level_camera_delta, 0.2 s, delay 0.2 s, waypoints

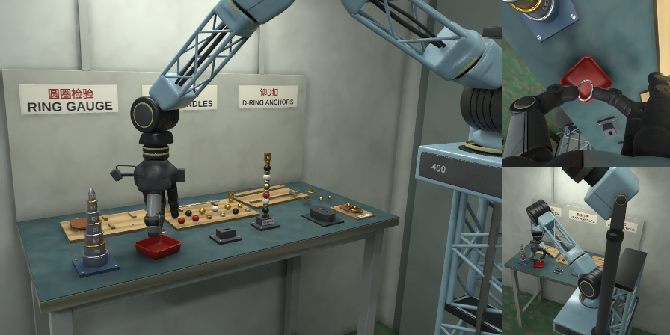R -213 380 972, 0 100 -1, -7 1 100, 21, tips 0 -24 158, 30 111 167, 0 20 160, -30 115 165. Base. Camera 1257, 1 22 98, 100 -3 0

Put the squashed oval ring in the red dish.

R498529499500501500485t500502499i500500500m500498499r500501499 B500500500
